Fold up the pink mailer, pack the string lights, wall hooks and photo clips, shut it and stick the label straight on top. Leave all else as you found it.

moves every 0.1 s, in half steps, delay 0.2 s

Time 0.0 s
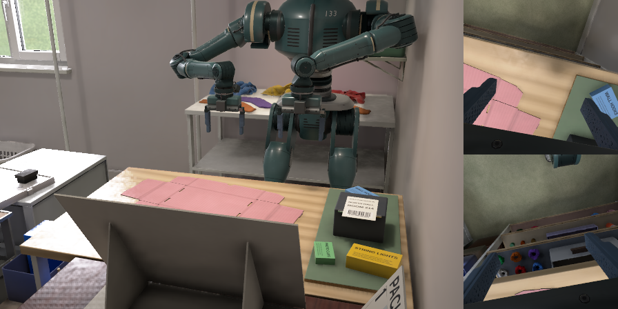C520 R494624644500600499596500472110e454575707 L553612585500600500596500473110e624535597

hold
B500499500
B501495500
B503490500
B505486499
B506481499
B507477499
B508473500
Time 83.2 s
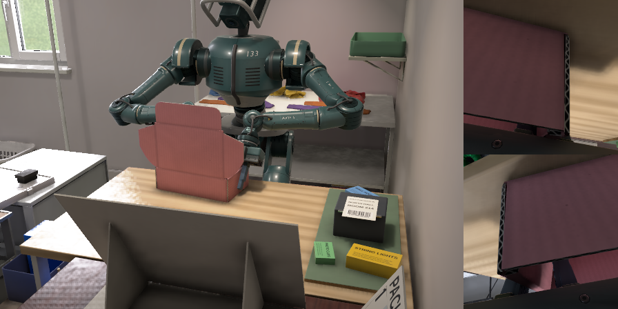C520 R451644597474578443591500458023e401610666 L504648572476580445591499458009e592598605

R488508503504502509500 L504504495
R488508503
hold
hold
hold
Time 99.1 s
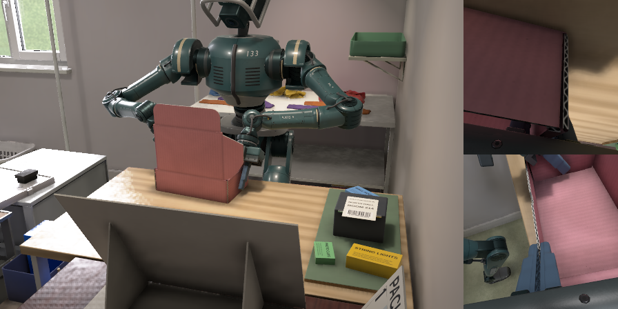C520 R467637612567567468459499409002e389608692 L504648573477581447591499459023e592598605

hold
L500500500498500501500
L506474506495500511500
L513442513494500520500
L518420517498498526500
L522416515500498526500
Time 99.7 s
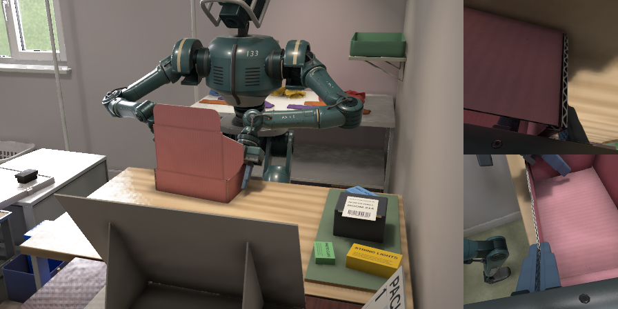C520 R467637612567567468459499409002e389608692 L504646573475580446591501459036e593597605

L539430494502498521500e565460527
L563452468504500514500
L576468448507502507500
L578476437509502503500
L563482425513502498500
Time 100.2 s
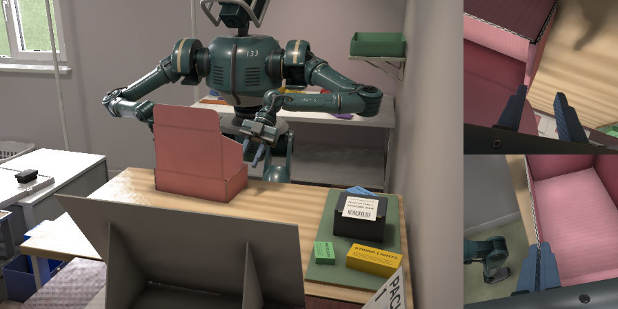C520 R467637612567567468458499409002e389608692 L514628573460574446590519460036e610589612

L548490413518502491500
L533496401521504484500
L522500399520506480500
L512500430515506486500
L505500471
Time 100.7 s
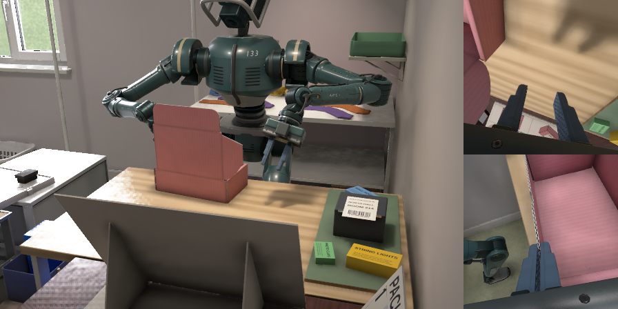C520 R467637612567567468458499409002e389608692 L529623549464584459590520461036e611582611

L502500496501500497500
hold
hold
L555502511507474496538
L612502522513448491500e553480537
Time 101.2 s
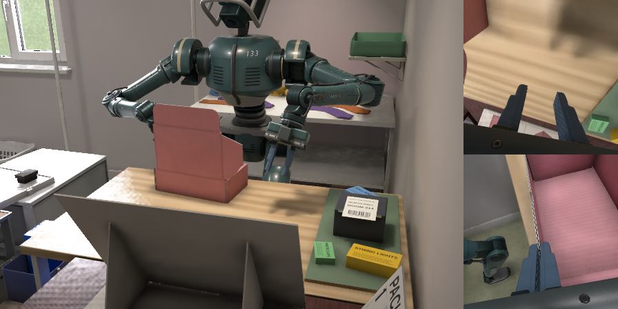C520 R467637612567567468458499409002e389608692 L530623543467587464590517460036e608582609

L643498528516436487500e562476548
L638498529516438487500e550482544
L640500530518438488500e545482542
L638502531518438488500
L627508529515444490500
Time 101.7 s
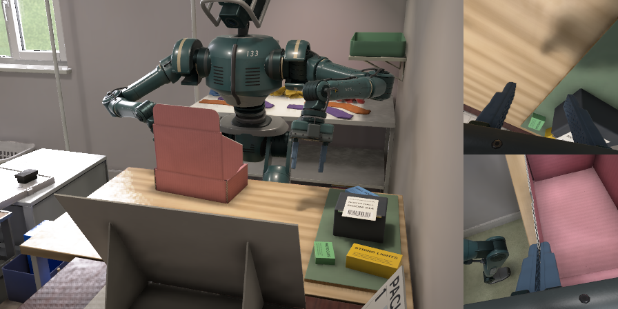C520 R466637612567567468458499409002e389608692 L560623549492593465599511506072e621577619

L611520527512454490500
L591540522510468493500
L568556515507480496500
L553570511
L540572510
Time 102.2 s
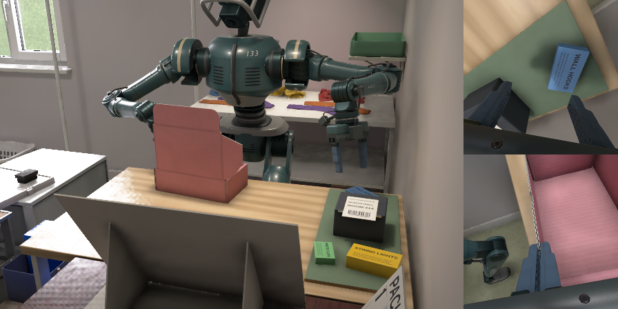C520 R467637612567567468458499409002e389608692 L589629555511597477589501546074e629576628

L523546506
L508518502
hold
hold
hold
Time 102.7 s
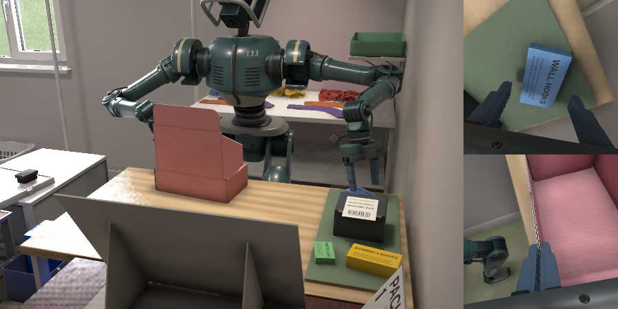C520 R467637612567567468458499409002e389608692 L596641557513597478588500548074e630577631

L500516500500500500497
L500532500500500500496
L500540500500500500497
L500536500
L500522500500500500497
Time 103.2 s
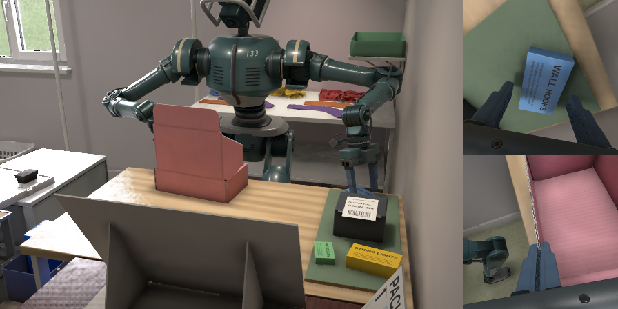C520 R467637612567567468458499409002e389608692 L596645557513597478588500548068e630578631

hold
L500502500500500500497
L500500500
L500500500500500500497
hold
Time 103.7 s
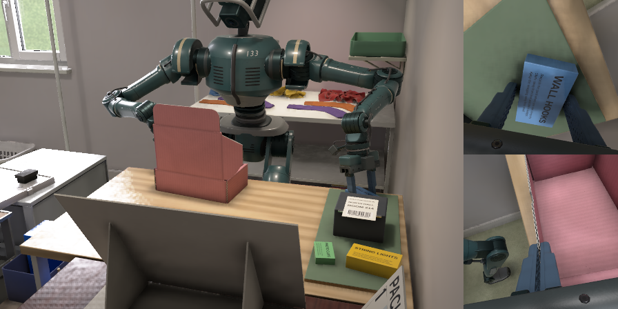C520 R467637612567567468458499409002e389608692 L596649557513597478588499548062e629579630

L500500500500500500497
hold
L500500500500500500497
hold
L500500500500500500497
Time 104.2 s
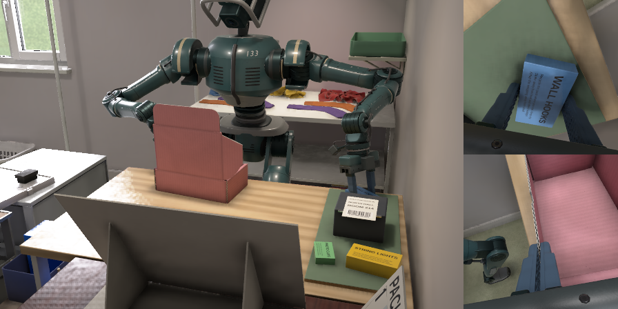C520 R467637612567567468458499409002e389608692 L596649557513597478588499548053e629579630

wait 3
L494458502
L487416502
L478396503500502500500
L472408504502506499500
L451424506504516499500e490484481
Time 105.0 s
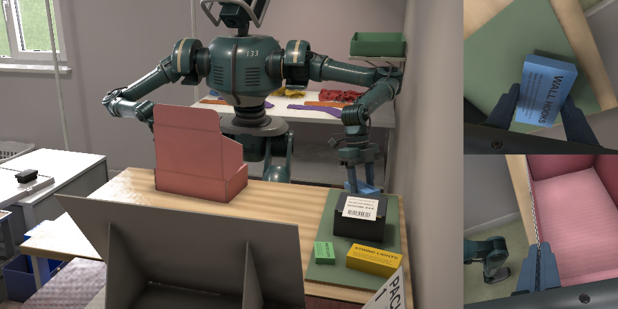C520 R467637612567567468458499409002e389608692 L595640557513597477588500548051e630578631

L429446508506526501500
L403470509508538502500
L383488512512546500500
L367498513513552498500
L366502514513554501500
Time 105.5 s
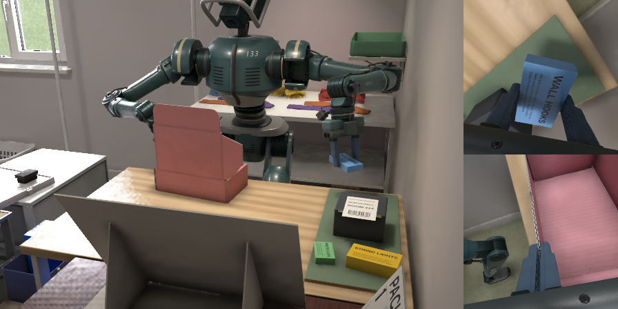C520 R467637612567567468458499409002e389608692 L576623559507598480596498527051e623576622

L366502514513556501500e428506437
L364500515513554501500e419502438
L366500518510548501500e412504443
L371502522507540503500e413506452
L376504529502530503500e417506461
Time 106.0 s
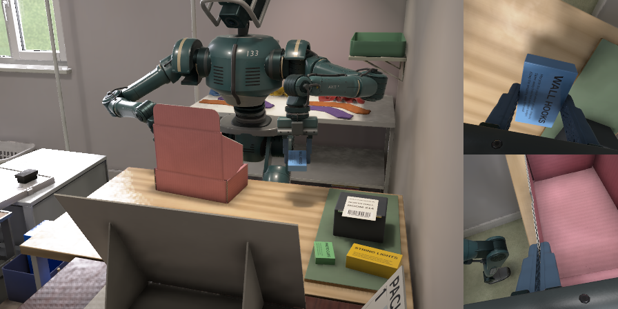C520 R467637612567567468458499409002e389608692 L544623563501599489598497482051e607577608

L376504534498520504500e416504467
L378502540493510504500
L382502542490504507500
L384504545490500507500
L382504546489500505500
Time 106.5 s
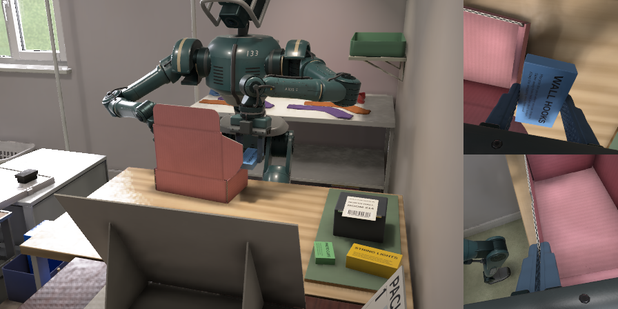C520 R467637612567567468458499409002e389608692 L511624571496599490591499458051e584579598

L384504545489500505500e405496493
L387504543489500505500
L398512538490500507500
L418526532492500505500
L451552520
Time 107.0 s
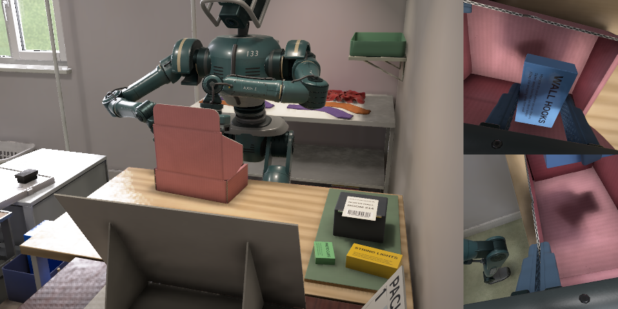C520 R467637612567567468458499409002e389608692 L477625584492598480591499458051e555580596

L477574508
L494586502
L500582500
L500566500e504528507
L500550500e501518504
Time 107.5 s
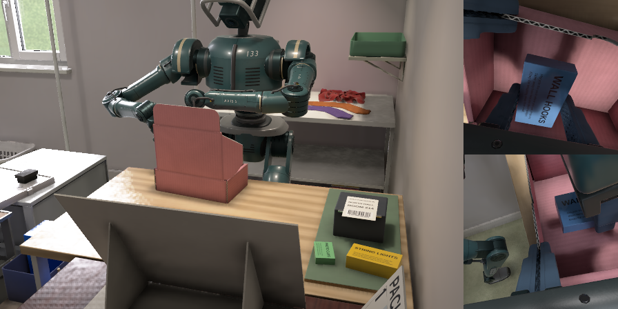C520 R467637612567567468458499409002e389608692 L468642588490597477591499458051e549589599

L500524500
hold
hold
L500500500500500500515
hold
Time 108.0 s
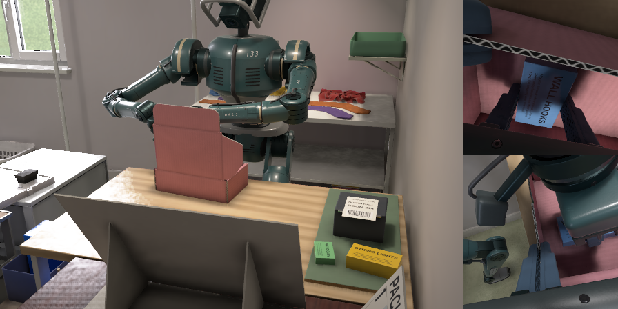C520 R467637612567567468458499409002e389608692 L468651588490597477591499458051e548592600

hold
hold
L501480502
L502442503
L502412503
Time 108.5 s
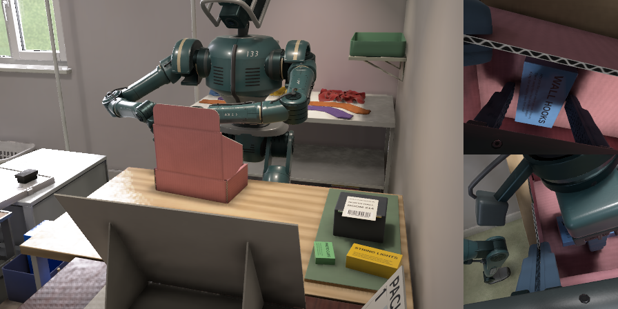C520 R467637612567567468458499409002e389608692 L468649588490597477591499458066e549591599

L504404502
R493500490500504500500 L509416492502502499500
R480500473500508500500 L517436472503506498500e516462492
R469502456498514501500 L529458445507508496500e523466492
R465502451498516501500 L537478425508510495500
